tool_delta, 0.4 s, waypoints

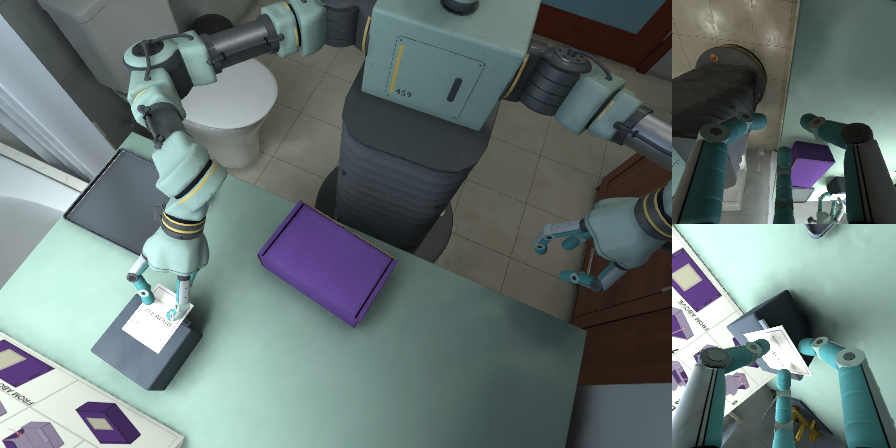R -255 659 142, -32 77 -55, 94 32 -10, 38, tips 0 -27 147, 24 14 147, -24 13 147. L 374 562 197, -19 98 2, 19 6 -98, 44, tips 0 30 147, 26 -16 147, -26 -15 146. Base. Camera 745, 4 92 40, 100 -4 0

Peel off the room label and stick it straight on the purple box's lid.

R500500500500500500485t500508500i493496500m506497500 L500500500500500500501t500500500i500500500m499500500 B500500500
